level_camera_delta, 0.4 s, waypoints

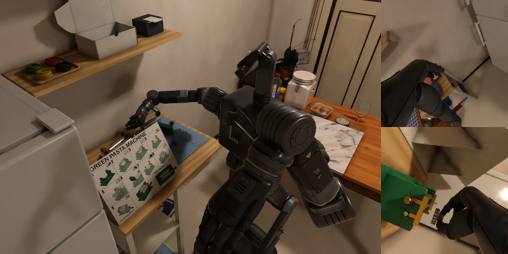R -360 918 1211, -88 38 -28, 31 1 -95, 4, tips 15 32 124, 16 58 126, 6 44 64, -10 41 57, -22 41 51. L 58 468 296, 0 100 0, 77 0 63, 96, tips 15 12 123, 21 -106 124, 4 -106 125, -13 -107 122, -28 -104 102. Base. Camera 1090, -1 61 79, 100 2 0

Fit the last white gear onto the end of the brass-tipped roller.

R492480474513500493496t501509497i501490497m500501499r499502499l500500500 L500500500 B500500500
